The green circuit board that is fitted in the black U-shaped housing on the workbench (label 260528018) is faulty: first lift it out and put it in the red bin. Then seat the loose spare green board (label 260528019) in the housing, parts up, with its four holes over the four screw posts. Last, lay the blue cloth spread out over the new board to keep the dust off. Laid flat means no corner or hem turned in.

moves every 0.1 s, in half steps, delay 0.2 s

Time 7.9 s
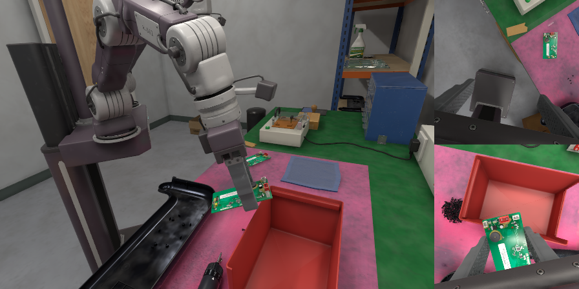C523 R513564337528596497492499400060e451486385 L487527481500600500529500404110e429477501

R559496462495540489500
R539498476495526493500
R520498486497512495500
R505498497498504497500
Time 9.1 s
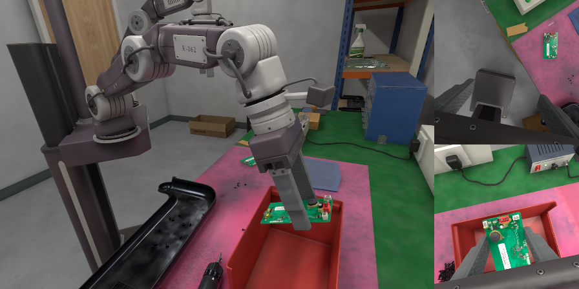C523 R533566325532593481453498412060e463503381 L487527481500600500529500404110e429477501

R496594501503500505500
R496596501503500505500
R495584503505500504500
R497568502
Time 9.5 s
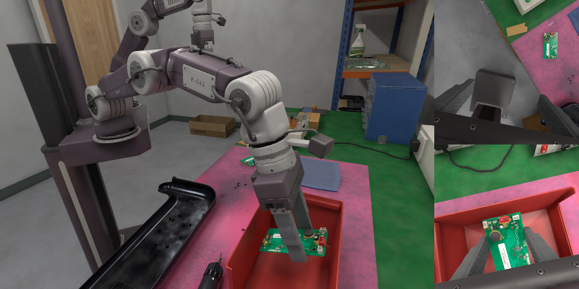C523 R532584325529594483454499411060e465510380 L487527481500600500529500404110e429477501

R497550502501500502500
R497540502
R497532502
R497526502499500498514
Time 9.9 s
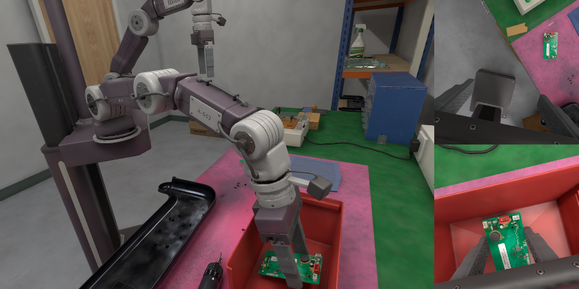C523 R532597325527595485454500411060e467520378 L487527481500600500529500404110e429477501

R497514502
R498504501
hold
hold
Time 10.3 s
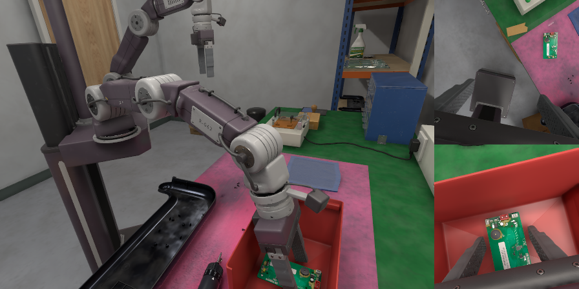C523 R532603325527595485454499411074e467523377 L487527481500600500529500404110e429477501

hold
hold
hold
R497496502
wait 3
R497480502
